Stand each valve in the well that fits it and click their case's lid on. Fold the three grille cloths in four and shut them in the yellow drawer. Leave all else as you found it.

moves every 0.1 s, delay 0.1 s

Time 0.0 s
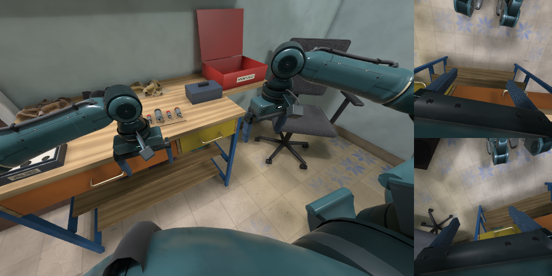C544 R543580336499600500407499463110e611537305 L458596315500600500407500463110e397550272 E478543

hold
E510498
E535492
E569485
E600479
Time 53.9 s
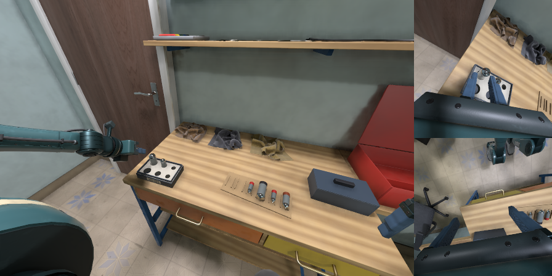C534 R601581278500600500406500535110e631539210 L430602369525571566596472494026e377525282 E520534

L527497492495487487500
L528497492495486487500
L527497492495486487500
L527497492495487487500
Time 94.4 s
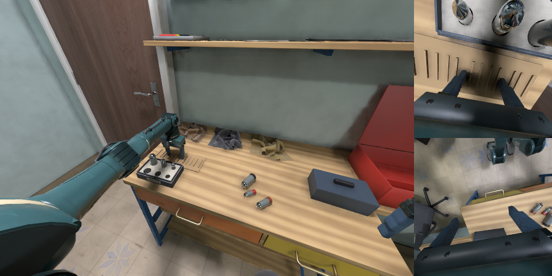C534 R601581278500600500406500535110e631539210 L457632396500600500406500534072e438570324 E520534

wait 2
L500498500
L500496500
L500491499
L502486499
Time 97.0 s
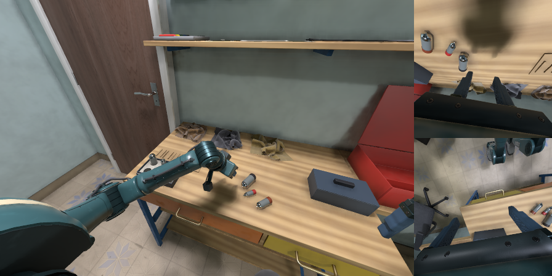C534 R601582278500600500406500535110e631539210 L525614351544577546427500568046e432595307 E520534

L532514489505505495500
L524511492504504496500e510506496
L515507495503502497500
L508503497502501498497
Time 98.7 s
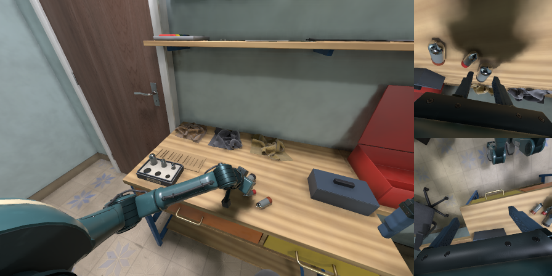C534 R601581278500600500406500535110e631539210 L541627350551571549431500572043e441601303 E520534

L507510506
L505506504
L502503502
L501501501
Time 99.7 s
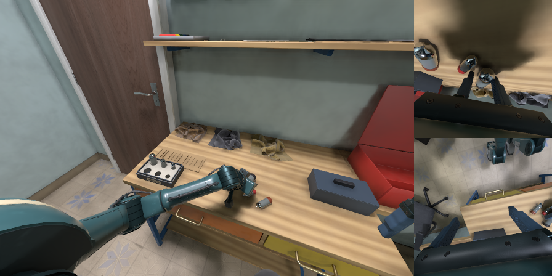C534 R601581278500600500406500535110e631539210 L543630352551570549431500572040e443601303 E520534

hold
L500500500500500500497
hold
L500500500500500500497
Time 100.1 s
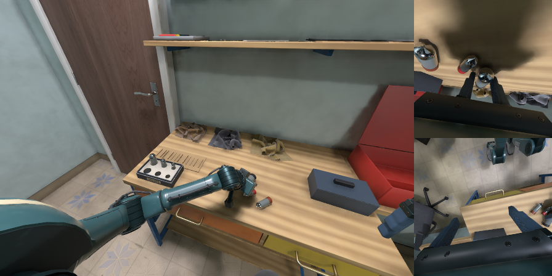C534 R601581278500600500406500535110e631539210 L543630352551570549431500572034e443601303 E520534

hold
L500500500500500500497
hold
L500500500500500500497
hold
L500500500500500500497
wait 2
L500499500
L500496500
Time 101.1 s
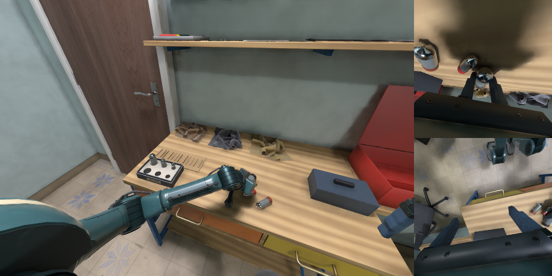C534 R601581278500600500406500535110e631539210 L543630352551571549431500572030e443601303 E520534

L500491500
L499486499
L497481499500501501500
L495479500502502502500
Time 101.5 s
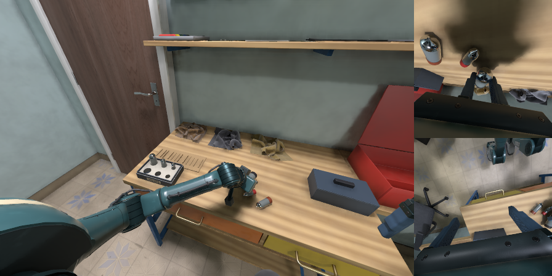C534 R601581278500600500406500535110e631539210 L542624352551571549431499573030e443599305 E520534

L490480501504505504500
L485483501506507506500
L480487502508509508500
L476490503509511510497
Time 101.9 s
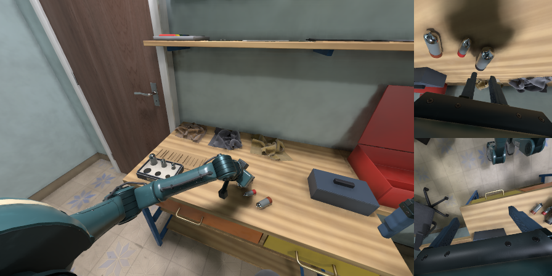C534 R601581278500600500406499535110e631539210 L536617352550570550439487578027e437595308 E520534

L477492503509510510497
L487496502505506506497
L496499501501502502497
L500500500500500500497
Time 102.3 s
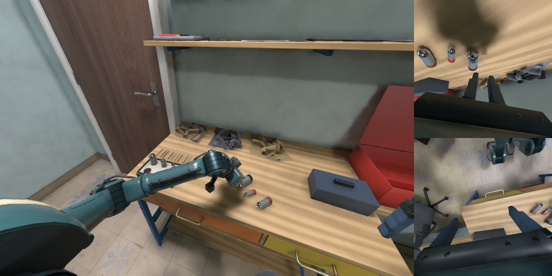C534 R602581278500600500406500535110e631539210 L530614353548571551449475583021e432592310 E520534

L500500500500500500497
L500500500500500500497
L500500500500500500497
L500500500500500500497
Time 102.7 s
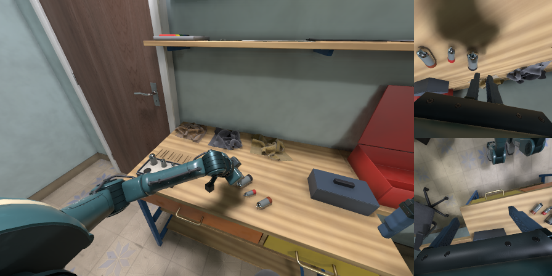C534 R601581278500600500406500535110e631539210 L530614353548571551449475582015e431592310 E520534

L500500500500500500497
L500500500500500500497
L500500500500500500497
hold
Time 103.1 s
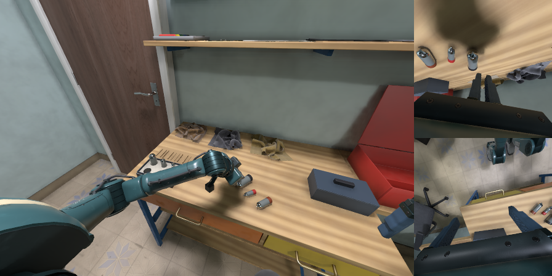C534 R601581278500600500406500535110e631539210 L530614353548571551449475582007e431592310 E520534

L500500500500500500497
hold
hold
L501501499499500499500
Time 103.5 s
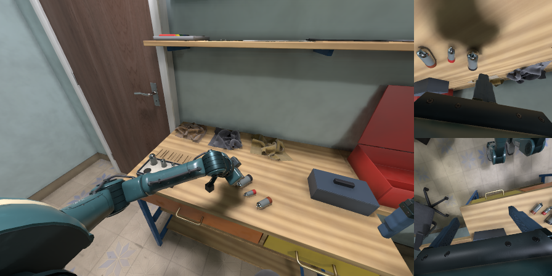C534 R601581278500600500406500535110e631539210 L530614353548571551449475582000e431592310 E520534

L502503498498500498514
L503506497496499496500
L504509496493499494528
L505511495492499493500
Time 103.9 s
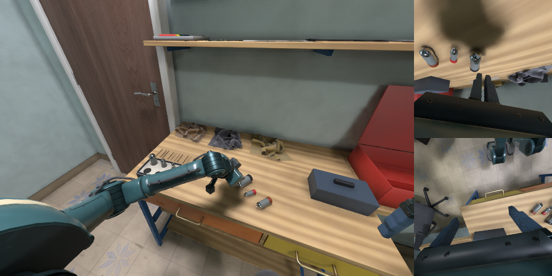C534 R601581278500600500406500535110e631539210 L531617352552571547447483583016e431593308 E520534

L506512494492499493523
L507511495492499493500
L507512497494500495500
L507513500496500497500
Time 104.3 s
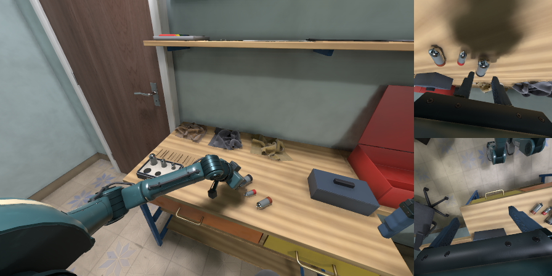C534 R601581278500600500406500535110e631539210 L534622350558571540445498584039e431596306 E520534

L507513502
L506512504
L506511504
L506510504
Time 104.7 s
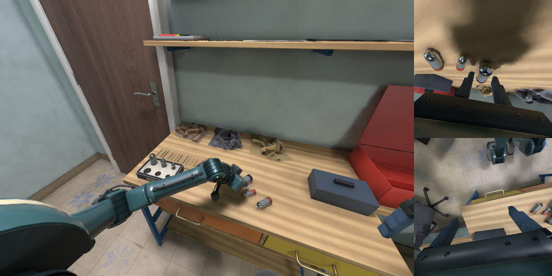C534 R601581278500600500406500535110e631539210 L537627351559571539445500584039e434598305 E520534

L506509504
L505507504
L504506503
L503504502
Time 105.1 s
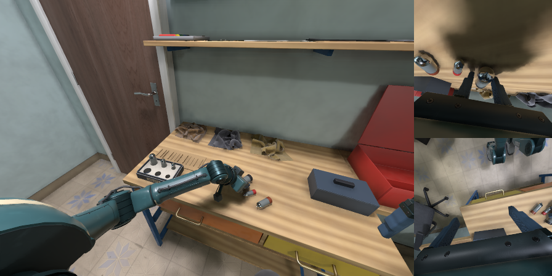C534 R601581278500600500406500535110e631539210 L539631353559571539445500584039e437598305 E520534

L502502501
hold
hold
L500500500500500499494
hold
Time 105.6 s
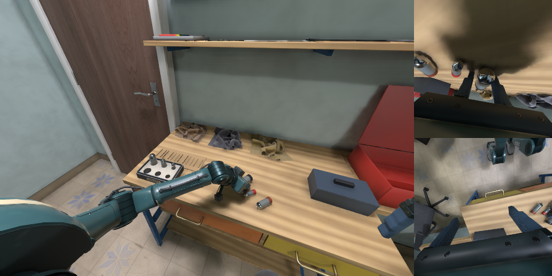C534 R601581278500600500406500535110e631539210 L540631353559571539445500584039e437598305 E520534

L500500500500500500494
L500500500500500500494
L500500500500500500494
hold
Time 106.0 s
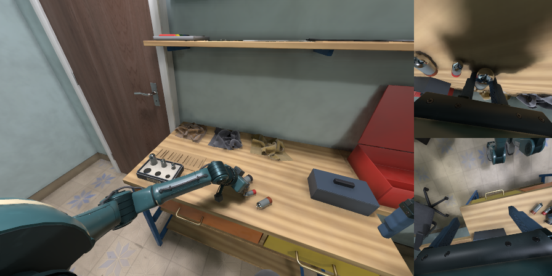C534 R601581278500600500406500535110e631539210 L540631353559570539445500584029e437598305 E520534

hold
L500500500500500500494
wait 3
L500498500
L500495500
L500491500
L499487499
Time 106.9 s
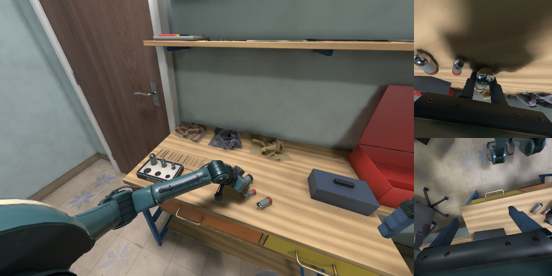C534 R601581278500600500406500535110e631539210 L540629353559570539445500584029e437598305 E520534

L498484499
L495481500502502502500
L492481500504503503500
L486484501506505505500
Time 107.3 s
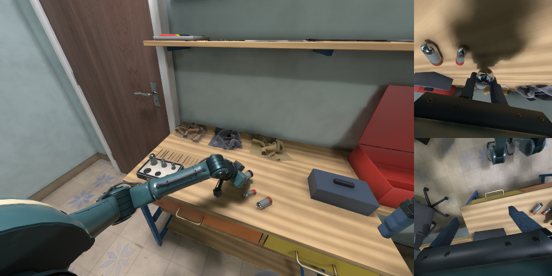C534 R601581278500600500406500535110e631539210 L537622353559571540447496585029e435595307 E520534

L481487502509508506500
L477490503511510508500
L476492503512511509500
L475492503512511509500
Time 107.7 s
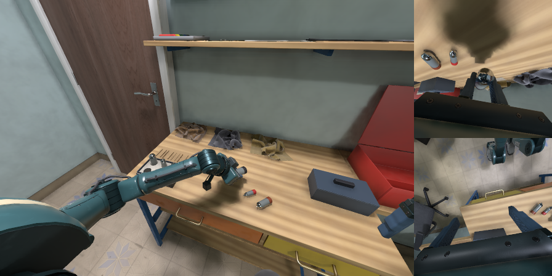C534 R601581278500600500406499535110e631539210 L528617354556571543461477589029e426590309 E520534

L474492503512511509500
L474493504512511510500
L474494504511511510500
L474494503511511510500
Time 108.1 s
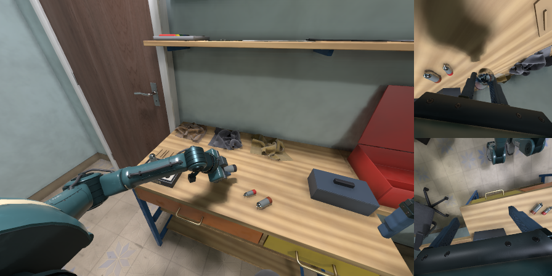C534 R601581278500600500406499535110e631539210 L517614355554571546481457588029e415584310 E520534

L474493503511511511500
L474493504511511511500
L474494504511511511500
L474495503511511511500
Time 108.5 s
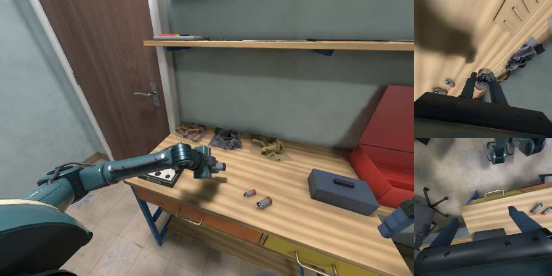C534 R601581278500600500406499535110e631539210 L505611357550571549503441581029e406577308 E520534

L474495503511511511500
L474495504510511511500
L474495504510511511500
L474495503510511512500
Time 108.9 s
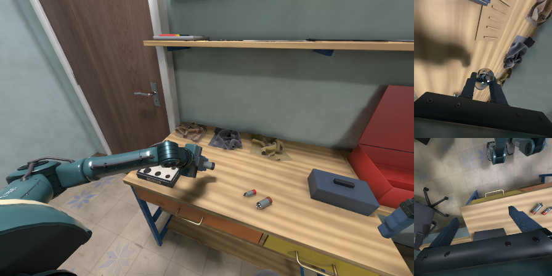C534 R601581278500600500406499535110e631539210 L494609359547571553527432568029e397569305 E520534

L473495503510511512500
L474496503510511512500
L474496503509511512500
L474497504509511512500
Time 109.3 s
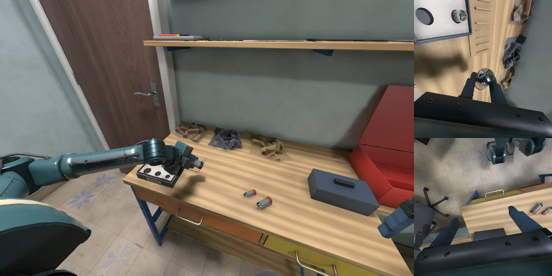C534 R601581278500600500406500535110e631539210 L482607360543571556550430551029e389562301 E520534

L473497504509510512500
L473497503509510513500
L474497503509511513500
L475498503508511513500
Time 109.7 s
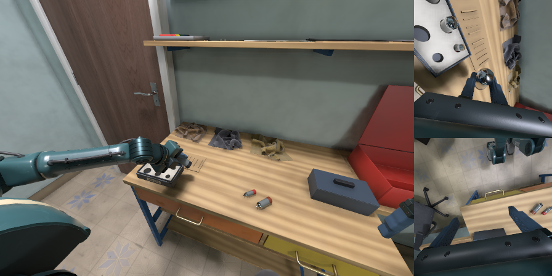C534 R601581278500600500406499535110e631539210 L471606361539571559569435532029e383556295 E520534

L474499503508511513500
L474498503508511513500
L473498504508511513500
L473499504507511514500
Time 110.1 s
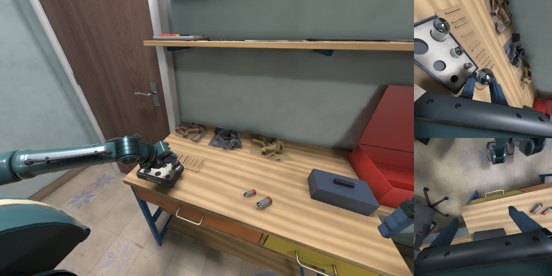C534 R601581278500600500406499535110e631539210 L459605363535571561585448512029e378550289 E520534

L474500503507511514500
L474499503507511514500
L473499503507511514500
L473499503507511514500
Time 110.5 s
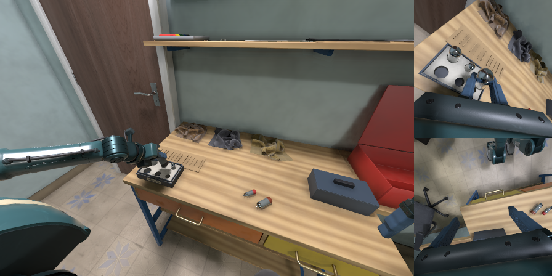C534 R601581278500600500406500535110e631539210 L448605364531571563594467492029e375545283 E520534

L474500503506511514500
L474500503506511514500
L475501503506510513500
L478503503505509512500
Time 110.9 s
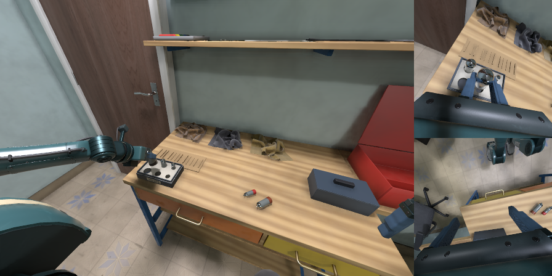C534 R601581278500600500406500535110e631539210 L436605365526571565596488474029e373541278 E520534

L482505503504507510500
L488509501502505506500
L494513500501503503500
L497515500501501502500
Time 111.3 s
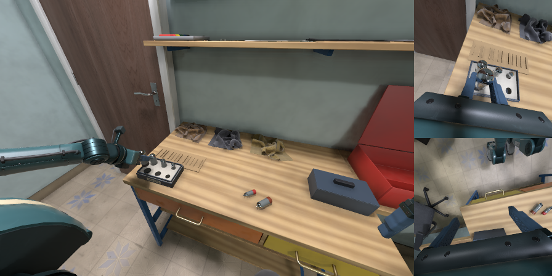C534 R601581278500600500406500535110e631539210 L431609366525571566594499466029e373540277 E520534

L499515500
L500513500
L500510500
L500506500
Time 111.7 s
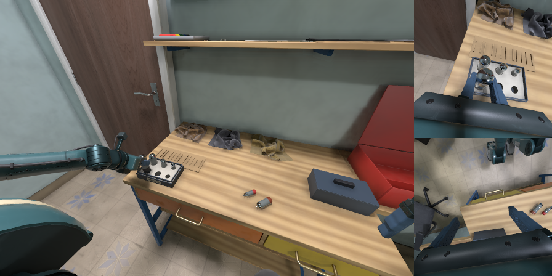C534 R601581278500600500406500535110e631539210 L431614366524571566594500466029e373542279 E520534

L500503500
hold
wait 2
L501500501
hold
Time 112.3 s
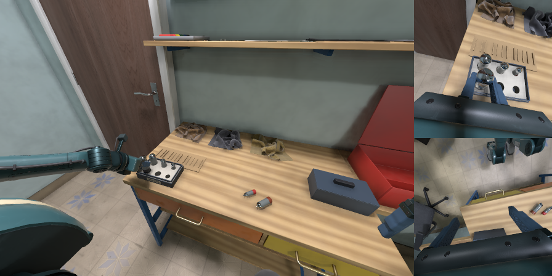C534 R601581278500600500406500535110e631539210 L431615366524571566594500466029e373542279 E520534

L501502501
L500504501
L500508501
L500511501
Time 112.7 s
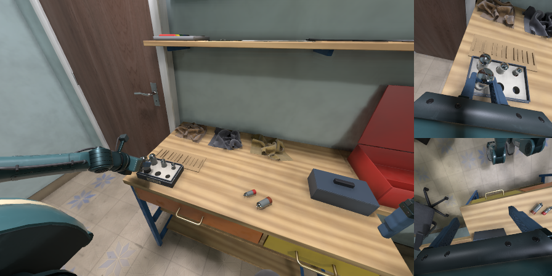C534 R601581278500600500406500535110e631539210 L431616367524571566594500466029e374543280 E520534

L500512500
L500510500
L500507500
L500504500
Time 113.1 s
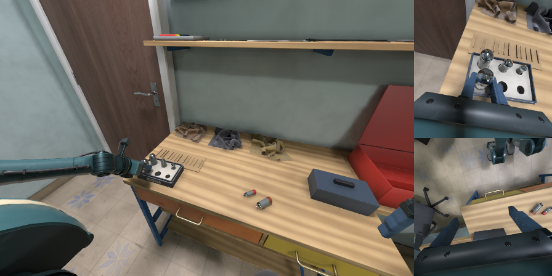C534 R601581278500600500406500535110e631539210 L431621367524571566594500466029e374545281 E520534

L500502500
hold
hold
hold
L500500500500500500510
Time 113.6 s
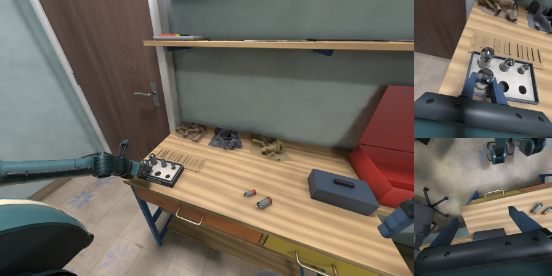C534 R601581278500600500406500535110e631539210 L431622367524571566594500466029e375545282 E520534

L500500500500500500509
hold
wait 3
L500499499
L499497498
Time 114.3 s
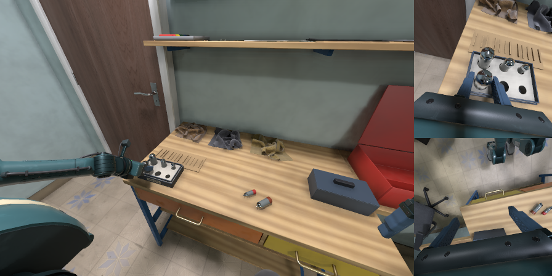C534 R601581278500600500406500535110e631539210 L431622367524571566594500466038e374545281 E520534

L498494496
L498491493
L497488489
L497485487500500499500
